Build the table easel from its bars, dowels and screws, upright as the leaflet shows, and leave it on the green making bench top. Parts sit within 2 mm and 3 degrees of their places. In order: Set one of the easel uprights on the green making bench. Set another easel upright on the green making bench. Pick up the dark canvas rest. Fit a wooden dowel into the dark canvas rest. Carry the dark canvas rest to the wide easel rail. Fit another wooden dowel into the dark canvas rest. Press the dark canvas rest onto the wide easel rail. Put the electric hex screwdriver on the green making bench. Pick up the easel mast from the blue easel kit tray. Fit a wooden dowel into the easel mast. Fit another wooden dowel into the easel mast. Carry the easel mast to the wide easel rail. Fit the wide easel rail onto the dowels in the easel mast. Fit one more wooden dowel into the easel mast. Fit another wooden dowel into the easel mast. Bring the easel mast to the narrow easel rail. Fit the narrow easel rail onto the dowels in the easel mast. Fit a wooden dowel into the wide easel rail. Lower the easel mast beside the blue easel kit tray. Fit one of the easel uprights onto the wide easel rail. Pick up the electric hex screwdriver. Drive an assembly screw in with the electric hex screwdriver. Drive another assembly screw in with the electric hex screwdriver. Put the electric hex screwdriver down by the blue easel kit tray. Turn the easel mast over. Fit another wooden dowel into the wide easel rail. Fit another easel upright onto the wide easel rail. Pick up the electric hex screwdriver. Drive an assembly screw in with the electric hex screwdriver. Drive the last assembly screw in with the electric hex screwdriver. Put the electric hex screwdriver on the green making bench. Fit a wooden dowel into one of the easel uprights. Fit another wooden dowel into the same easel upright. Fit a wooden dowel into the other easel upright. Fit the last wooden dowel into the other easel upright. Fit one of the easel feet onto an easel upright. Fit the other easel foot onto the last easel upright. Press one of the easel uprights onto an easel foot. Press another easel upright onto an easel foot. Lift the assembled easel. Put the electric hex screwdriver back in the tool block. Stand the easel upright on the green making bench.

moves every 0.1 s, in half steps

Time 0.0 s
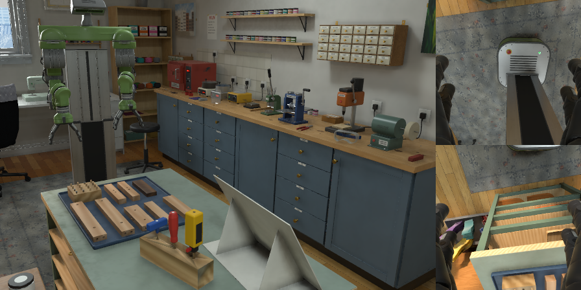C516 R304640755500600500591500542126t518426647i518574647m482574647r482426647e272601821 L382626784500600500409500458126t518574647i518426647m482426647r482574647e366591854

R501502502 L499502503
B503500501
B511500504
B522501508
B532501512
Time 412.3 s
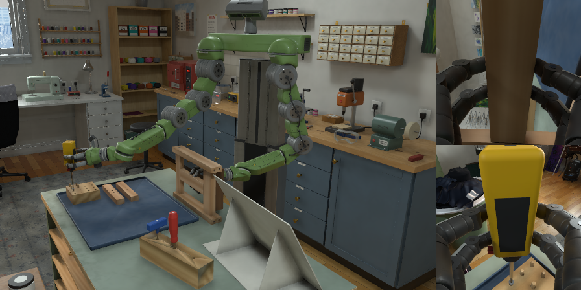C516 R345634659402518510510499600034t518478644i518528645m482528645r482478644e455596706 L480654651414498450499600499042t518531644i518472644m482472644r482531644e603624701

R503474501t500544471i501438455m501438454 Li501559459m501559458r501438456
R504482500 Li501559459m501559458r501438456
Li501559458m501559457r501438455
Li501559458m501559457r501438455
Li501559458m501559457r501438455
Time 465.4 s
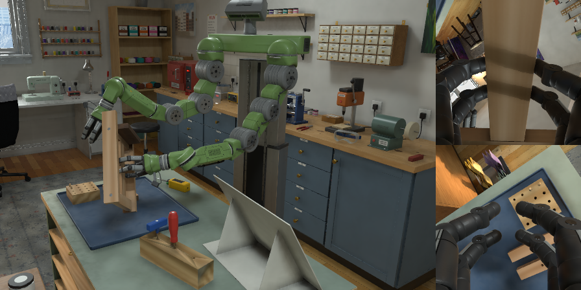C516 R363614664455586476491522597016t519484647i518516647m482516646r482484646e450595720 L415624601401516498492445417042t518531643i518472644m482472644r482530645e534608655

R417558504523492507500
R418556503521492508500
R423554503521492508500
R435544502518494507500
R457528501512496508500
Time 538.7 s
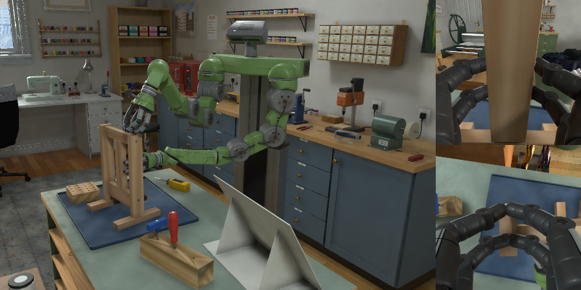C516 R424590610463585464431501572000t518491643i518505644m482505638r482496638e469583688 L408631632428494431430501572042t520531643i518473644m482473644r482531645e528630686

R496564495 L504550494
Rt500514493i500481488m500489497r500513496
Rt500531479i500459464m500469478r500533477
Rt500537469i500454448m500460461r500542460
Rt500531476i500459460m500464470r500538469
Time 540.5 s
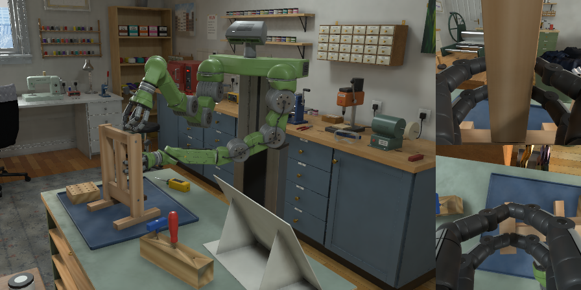C516 R422585610464587466432501573000t518495640i518504643m482506639r482496639e469579688 L408631632428496431430501572042t520531643i518472644m482473644r482531645e529630687

R480446529492516492500t501463505i500535505m500535508r500463508 L506506499
R462460552485528487500t500460505i500542506m500540507r500458507 L506500499
R444476572480540480500t500472504i500536506m500532505r500467505 L506496499
R434484588477550473500t500491500i500515500m500513500r500487500 L506494499
R432492593476554469500t500501500i500503499m500502500r500498500 L504494500500500500500
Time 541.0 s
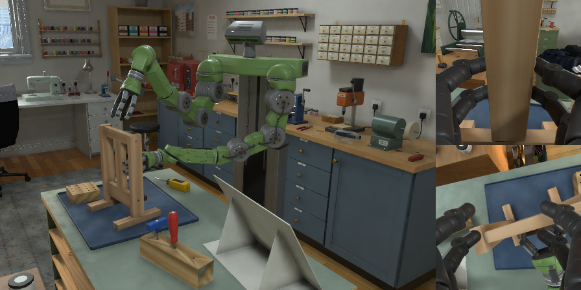C516 R409577626468587463461524589070t518457646i518542648m482543646r482457646e461576695 L408631632428497431430501572042t519531643i518472644m482473644r482531645e530630687

R432498595476556469500t500502500i500499499m500499500r500501500
R434504594477560467500t500502501i500498499m500498500r500502500
R437510595477564462500t500502501m500498500r500502500
R442522593476568460500t500502501i500498500m500498500r500502500
R450534590475572458500t500502500m500498500r500502500
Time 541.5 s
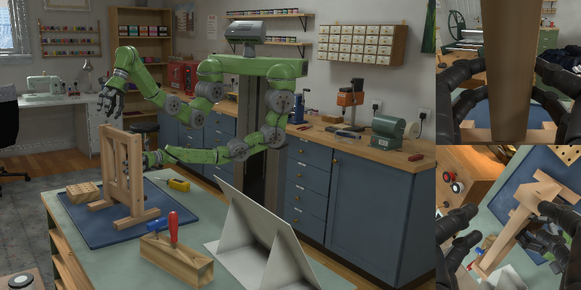C516 R391581650475588459527547584064t518460646i518540647m482541647r482459647e448581709 L408631632428497431430501572042t519531643i518472644m482473644r482531645e530629687

R462548582476572456500m500498500
R474560575478572455500i500499500
R486576563481572456500r500501500
R499588553481572456500t500501500m500499500r500501500
R512598543483570455500m500498500r500502500
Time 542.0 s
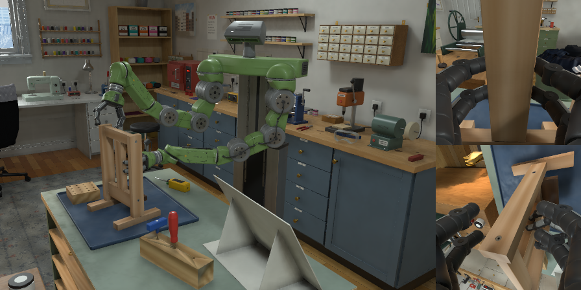C516 R385600668482588456587535534062t518461646i518539647m482539647r482461647e444598721 L408631631428497431430501572042t519531643i518472644m482473644r482531645e530629687

R522604534484568454500
R531610526486564458500i500499500m500499500r500501500 Le495482498
R537610519487560460500
R539608514489556461500
R542606510490552463500
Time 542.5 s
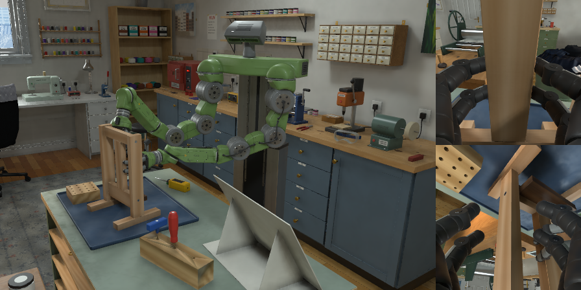C516 R394630673490587453597499478061t518462646i518539647m482538647r482462647e450624728 L408631631428497431430501572042t519531643i518472644m482473644r482531645e530628687

R543602508492550466500
R540596507494546467500
R532572503496534476500
R521546504497522484500
R512520501
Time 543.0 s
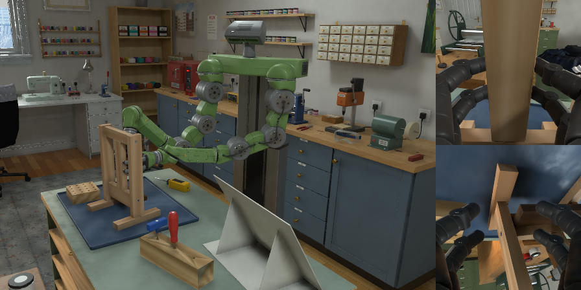C516 R401649674494587451583477449061t518462646i518538647m482538647r482462647e459641733 L408631631428497431430501572042t519531643i518472644m482473644r482531645e530628687

R507506501499502498500
hold
R503496503500500500500
hold
hold
L504494500
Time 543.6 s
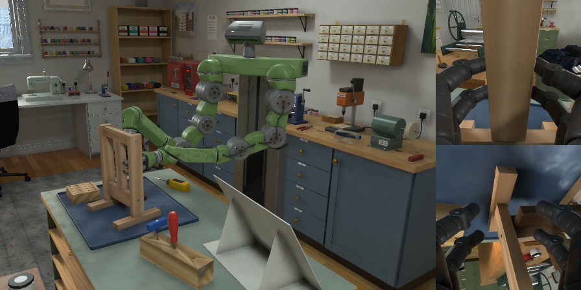C516 R401650674494587451583477449061t518462646i518538647m482538647r482462647e460642733 L408631631428497431430501572042t519531643i518472644m482473644r482531645e530628687

R504490500e499492498 L504488500e496490500
R504476500e499478498 L504474500e496476500
R504462500e497464499 L504454500e496462500
R505450502e495456498 L505438502e496452500
R506442504e494452496 L506434504e496450500
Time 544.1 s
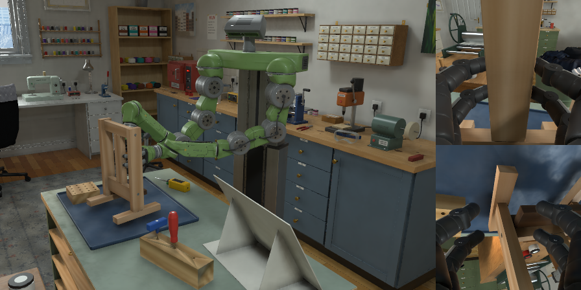C516 R401641674494587451583477449061t518462646i518538647m482538647r482462647e460635733 L408623631428497430430501572042t519531643i518472644m482473644r482531645e530621687

R504444505e495452498 L503438503e495450498
R503450503e497452499 L503444501e493450499
R503454501e499454498 L504448500e495452498
R504454500e499454498 L505448502e496454500
R505452502e497454499 L505446502e496452500
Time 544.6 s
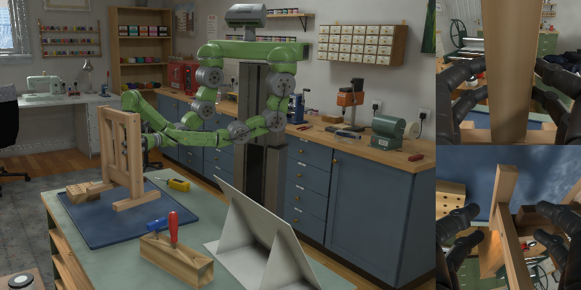C516 R401628674494587451583477449061t518462646i518538647m482538647r482462647e459622733 L408610631428497430430501572042t519531643i518472644m482473644r482531645e530609687

R505454502e499456498 L505450502e495452498
R505464502e503462501 L505462502e495458498
R505480502e504476500 L505476502e495474498
R505494502e500492500
hold
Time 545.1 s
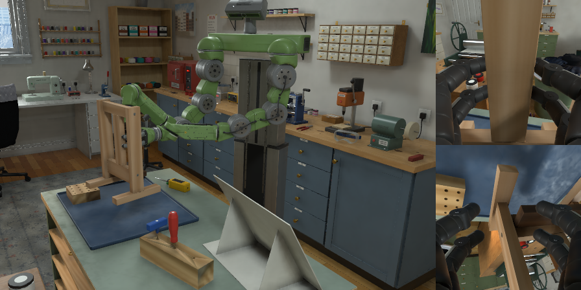C516 R401623674494587451583477449061t518462646i518538647m482538647r482462647e460615733 L408604631428497431430501572042t519531643i518472644m482473644r482531645e530601687

hold
hold
hold
R516506502503508497500 L509486500497502508500
R529520501505516491500 L514480498492506517500
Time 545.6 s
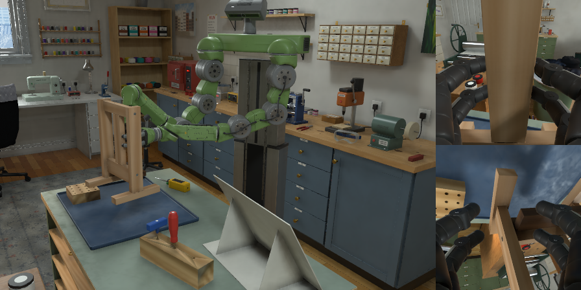C516 R402625674494588453580476445061t518462646i518538647m482538647r482462647e461615733 L408603631428494431431500573042t519531643i518472644m482473644r482531645e530602687

R550540500510530483500 L523472492484512529500
R568558501513544475500 L528462490480516539500
R577566506517552473500 L532458488478520545500
R579566511517552475500 L533454490476522545500
R583566520519556479500 L536452488475526544500
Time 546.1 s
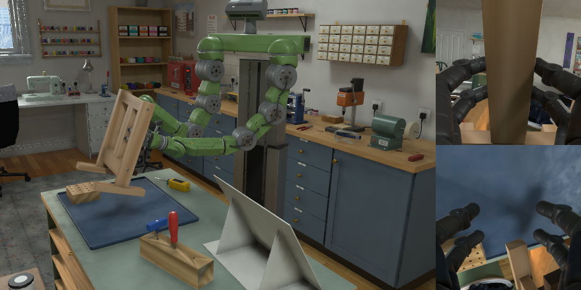C516 R420641675496594467544472415061t518462646i518538647m482538647r482462647e474622736 L415595629426457449446493584042t519531643i518472644m482473644r482531645e536615683

R586568528522560480500 L540446487476530541500
R585564535523562483500 L551442482480538529500
R583558540523562488500 L565436478481546512500
R578550544522560495500 L575434472487546499500
R570542550520556500500 L576436469490544491500
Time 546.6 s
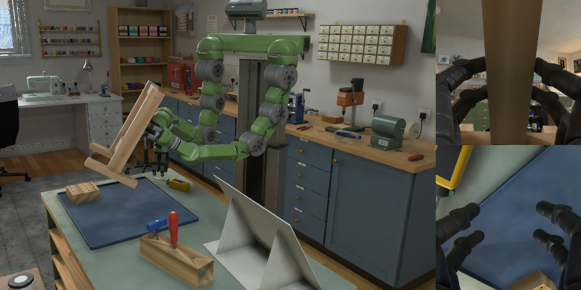C516 R441658686494599490488489401061t518462646i518538647m482538647r482462647e490627745 L429582624419443485481501598042t519531643i518472644m482473644r482531644e545619676

R565538554518554501500 L576434469491546489500
R561536560518558505500 L579430470489550485500
R559534564517560510500 L583426466489554479500
R546524554515548509500 L587426464489556474500
R529514537510532507500 L589426463491554474500
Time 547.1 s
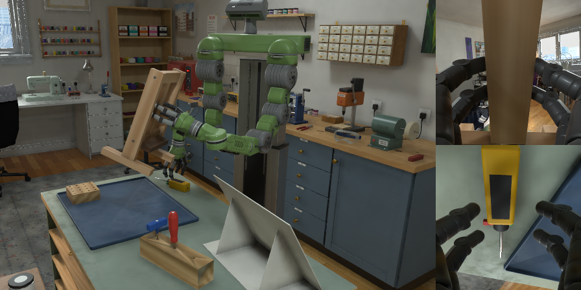C516 R454666701487599508444499417061t518462646i518538647m482538647r482462647e500628759 L450567616412463529528509596042t519531643i518472644m482473644r482531644e550611661

R514506518 L590424465490554472500
R506502508503504501500 L590424465489552470500
R502500504 L587426469489550470500
R502500504500500500500 L578432473490544472500
R502498504 L558442483493534479500
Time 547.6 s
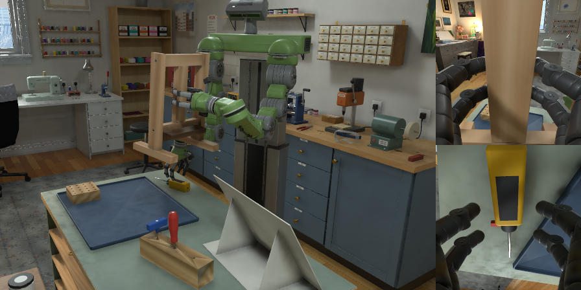C516 R455666702486598511440500420061t518462646i518538647m482538647r482462647e500628761 L472553606425491566566503575042t519531643i518472644m482473644r482531645e548589633

L539456494495522489500
L519474505498512496500
L508484508500506500500
hold
hold
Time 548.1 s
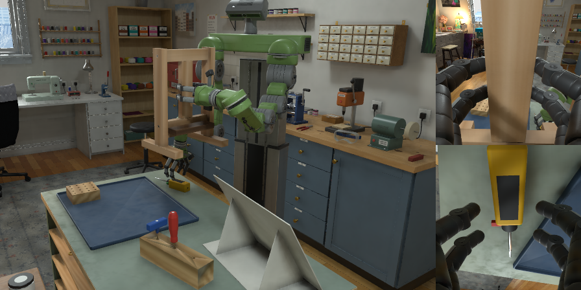C516 R455666703486598511440500420061t518462646i518538647m482538647r482462647e500628761 L475550606430495572572501570042t519531643i518472644m482473644r482531645e547581627

hold
hold
R502500504 L502492510
hold
hold
hold
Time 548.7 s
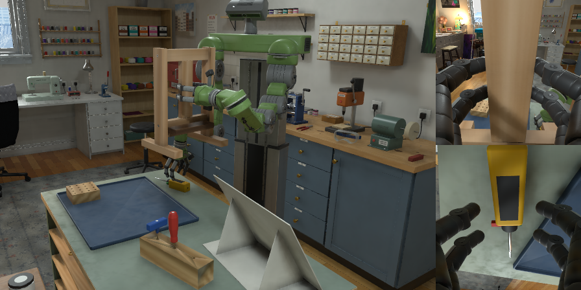C516 R455666703486598511440500420061t518462646i518538647m482538647r482462647e501628761 L475550606431495572572501570042t519531643i518472644m482473644r482531645e547581628

L502492505
R501500502
hold
hold
R500504504
R500510504
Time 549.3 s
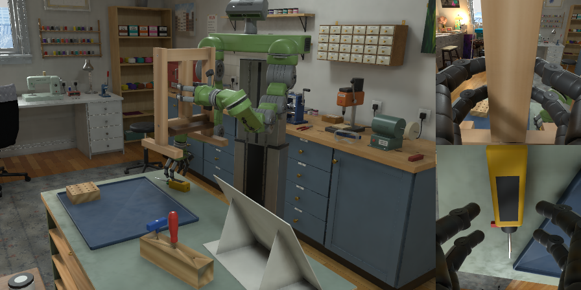C516 R455667703486598511440500420061t518462646i518538647m482538647r482462647e501628761 L475550606431495572572501570042t519531643i518472644m482473644r482531645e547581628

R499520503
R499528503498500501500
R500532504
R502532504
R502530504
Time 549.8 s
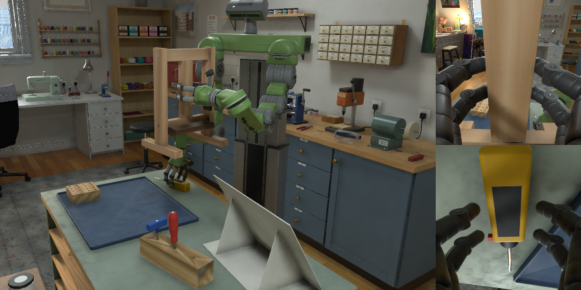C516 R455675703486598510440500420061t518462646i518538647m482538647r482462647e502628763 L475550606431495572572501570042t519531643i518472644m482473644r482531645e547581628

R502528504
R502520504
R501512502
hold
R500500504
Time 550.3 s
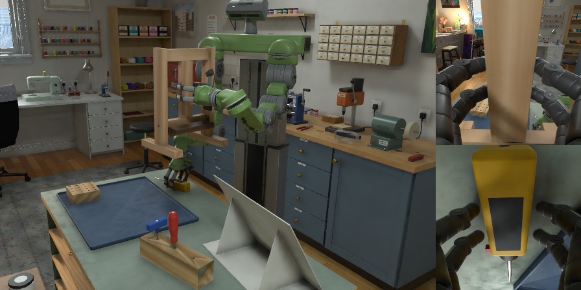C516 R455680703486598510440500420061t518462646i518538647m482538647r482462647e502628763 L475550606431495572572501570042t519531643i518472644m482473644r482531645e547581628

hold
R502498504t500505500i500495499m500495500r500505500
hold
Rt500505500i500495500m500495500r500505500
Rt500505500i500495500m500495500r500505500
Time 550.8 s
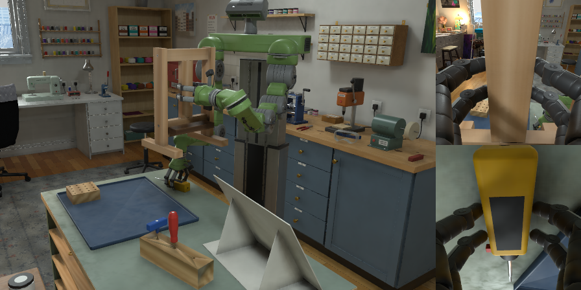C516 R455680703486598510440499420051t518467646i518533646m482533647r482467647e502628763 L475550606431495572572501570042t519531643i518472644m482473644r482531645e547581628

Rt500505500i500495500m500495500r500505500
Rt500504500i500495500m500495500r500505500
Rt500504500i500495500m500495500r500505500
Rt500504500i500495500m500495500r500505500
Rt500499500i500495500m500495500r500505500
Rt500510498i500486497m500485496r500515496
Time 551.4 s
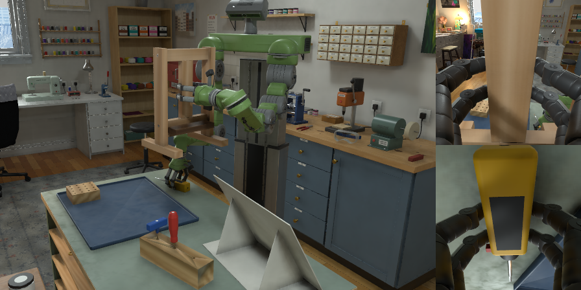C516 R455680703486598510440499420040t518472647i518527647m482527647r482472647e502628763 L475550606431495572572501570042t519531643i518472644m482473644r482531645e547581628

Rt500530488i500460481m500459480r500541480
Rt500545474i500443458m500442457r500558457
Rt500547468i500440450m500440449r500561449
Rt500546469m500440450r500560450
Rt500545470r500559451
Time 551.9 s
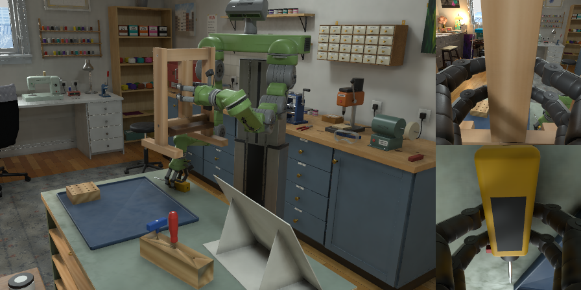C516 R455680703486598510440500420034t518476645i518526646m482526646r482476645e502628764 L475550606431495572572501570042t519531643i518472644m482473644r482531645e547581628

Rr500559452
Rt500545471
hold
hold
R501496502
hold
R502496504
R502496504
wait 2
R502488504
R502476504
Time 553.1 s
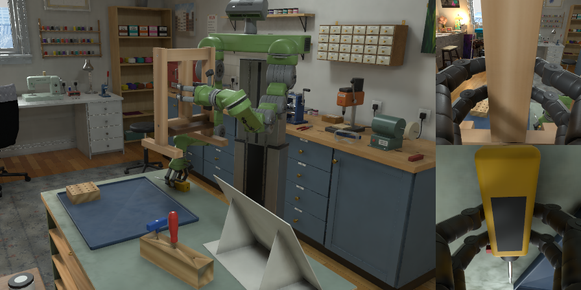C516 R455679703486598510440500420034t518476645i518526646m482526646r482475645e502628763 L475550606431495572572501570042t519531643i518472644m482473644r482531645e547581628

R501460502
R501442502
R501432502500496500500
R497430499501488502500
R490430491502468505500
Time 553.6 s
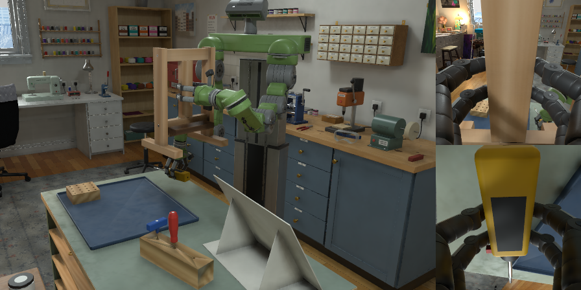C516 R454664702484598509444499417034t518476645i518526646m482526646r482476645e500628761 L475550606431495572572501570042t519531643i518472644m482473644r482531645e547581628

R480430485505448511500
R474430481509432516500
R469430479511422519500
R467430475514416522500
R467432475519416522500
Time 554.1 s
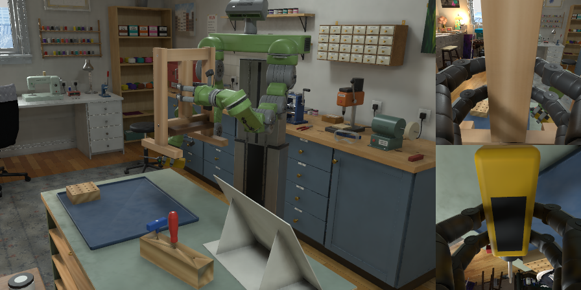C516 R446646696466594502503503400034t518476645i518526646m482526646r482476645e498624756 L475550606431495572572501570042t519531643i518472644m482473644r482531645e547581628

R467430475522420525500
R468430477525422526500
R468430477528422529500
R468430477531424530500
R467430475534426533500
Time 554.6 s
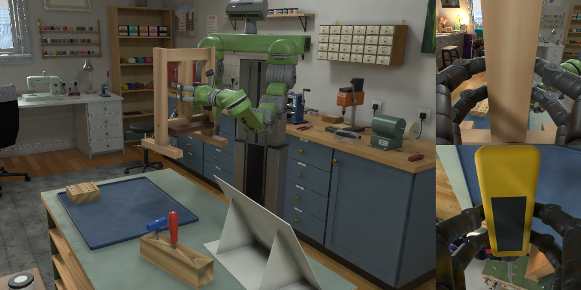C516 R436628688447584491564534431034t518476645i518526646m482526646r482476645e495621751 L475550606431495572572501570042t519531643i518472644m482473644r482531645e547581628

R467432475539428533500
R468432477542432536500
R468430477543434538500
R468430477545436539500
R468430477548440540500t500544472i500440449r500558453
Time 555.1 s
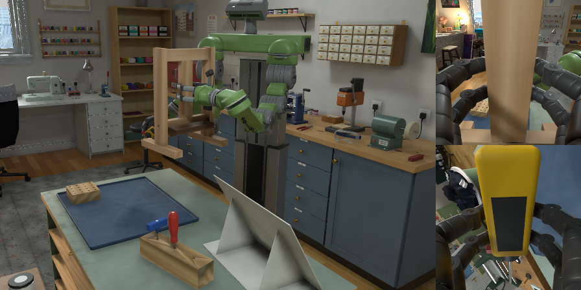C516 R427610680430569482570571498034t518476645i518526646m482526646r482476645e493617746 L475550606431495572572501570042t519531643i518472644m482473644r482531645e547582628

R468430477552442543500
R468432477552446545500
R468432477555450546500
R468432477557452545500
R467430475558456547500
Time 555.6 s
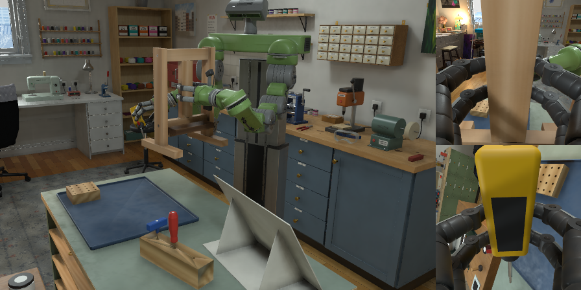C516 R417592673417549474524574562034t518476645i518526646m482526646r482476645e491614741 L475550606431495572572501570042t519531643i518472644m482473644r482531645e547582628

R465430476559458550500
R466432478562462551500
R467432480562468551500
R469432479559472550500
R471438480555476546500
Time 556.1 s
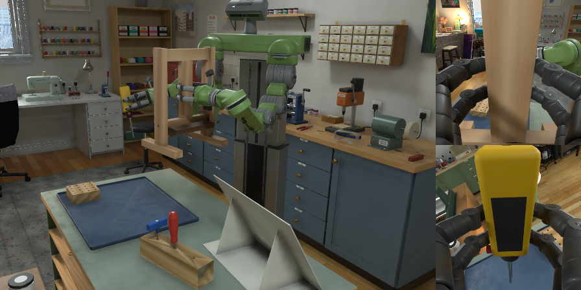C516 R407574665409526467474527593034t518476645i518526646m482526646r482476645e488611736 L475550606431495572572501570042t519531643i518472644m482473644r482531645e547582628

R479456487541484534500
R489470494526490524500
R496484500512494512500
hold
hold
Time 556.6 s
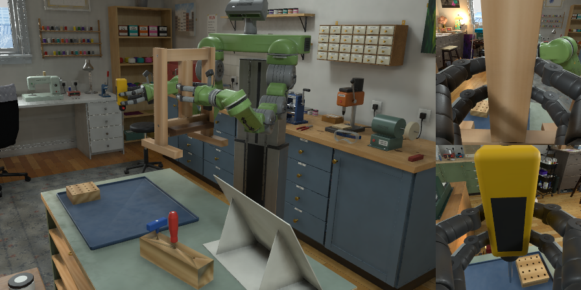C516 R404567662408517464463499593034t518476645i518526646m482526646r482476645e487610735 L475550606431495572572501570042t519531643i518472644m482473644r482531645e547582628

hold
hold
R502498505
R503498507
hold
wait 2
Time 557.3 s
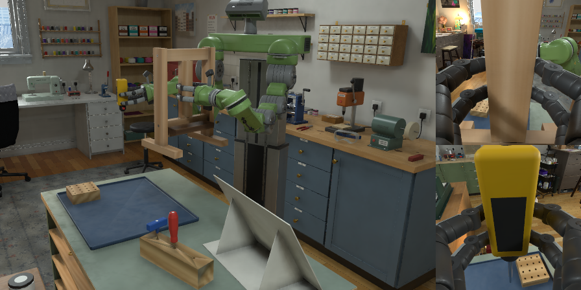C516 R404567662408517463463500593034t518476645i518526646m482526646r482476645e487610735 L475550606431495572572501570042t519531643i518472644m482473644r482531645e547582628

B500502499
B500509496
B501519491
B502530486
B502539483
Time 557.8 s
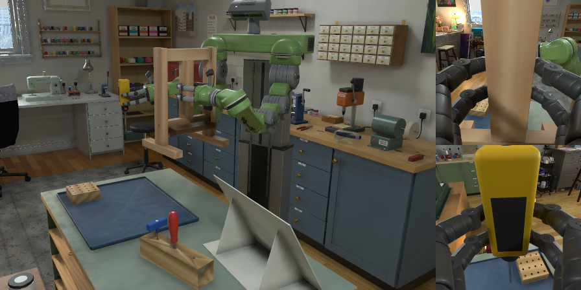C516 R407567662407517466466500594034t518476645i518526646m482526646r482476645e493610732 L477549604433495574574501567042t519531643i518472644m482473644r482531645e550582623

B503547480
B503553476
B504557474
B504559473
B504559473
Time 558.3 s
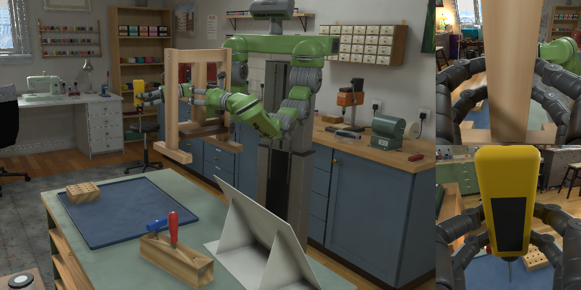C516 R425567654405517475474500597034t518476645i518526646m482526646r482476645e514610718 L489550590440495580580501560042t519531643i518472644m482473644r482531645e561581605

B504558473
B504556474
B503551477
Rt500544473m500440449r500559454 B502544480
B502535484
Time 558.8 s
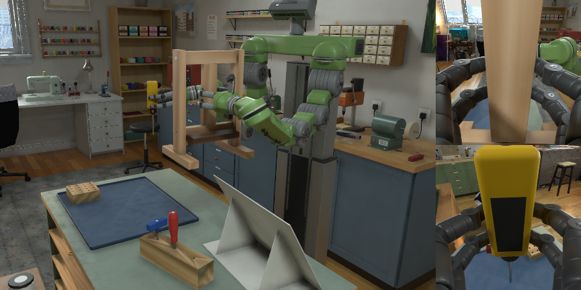C516 R439567647403517483483499599034t518475645i518526645m482526646r482475645e533610703 L497550577447494585585501553042t519531643i518472644m482473644r482531645e571582586

B502526488
L496492515 B501516493
hold
B500501499
B500501499
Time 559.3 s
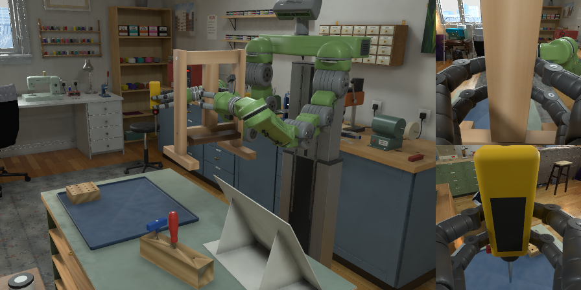C516 R441567646403517485485500599034t518475645i518526645m482526646r482475645e538610699 L497550576449495586586501551042t519531643i518472644m482473644r482531645e573582580

B500503499
B500504498
B500505498
B500506498
B500507497
